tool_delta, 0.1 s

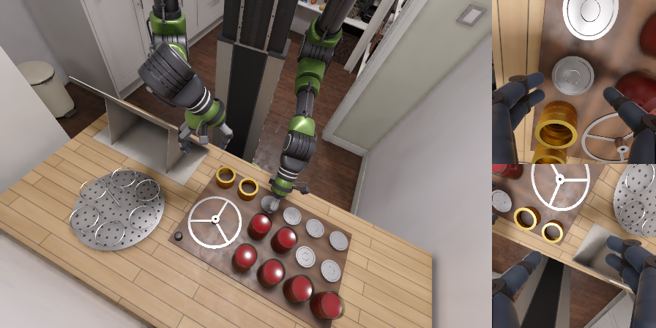R -33 506 381, 0 100 0, -99 0 -13, 76, tips 0 -47 146, 12 46 147, -12 46 147. L 207 725 339, 0 100 1, -32 1 -95, 71, tips 0 45 145, 12 -43 147, -12 -43 147. Base. Camera 800, 13 83 54, 99 -15 0

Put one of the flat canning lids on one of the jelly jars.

R500500500500500500501t500500500i500500500m500500500 L499499522500500500501t500500500i500500500m500500500 B500500500
